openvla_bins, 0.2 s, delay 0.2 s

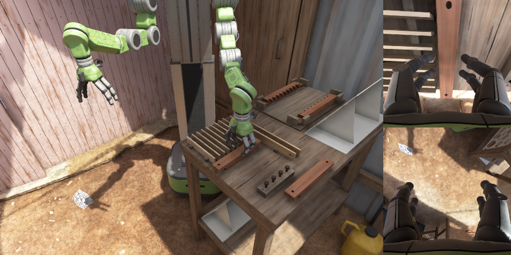R -392 -120 987, 7 80 59, 96 10 -25, 126, tips 18 -74 147, 18 74 147, -18 74 147, -18 -74 147. L 202 82 990, 7 80 59, 61 43 -66, 52, tips 19 34 146, 18 -34 146, -18 -34 146, -18 34 146. Base. Camera 722, -7 -80 -59

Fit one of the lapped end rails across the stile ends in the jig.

128 128 128 128 128 128 255 128 128 128 128 128 128 128 128 128 128 128 128 129 128 128 128 128 128 107 128 128 128 128 128 128 128 128 128 128 128 128 128 128 128
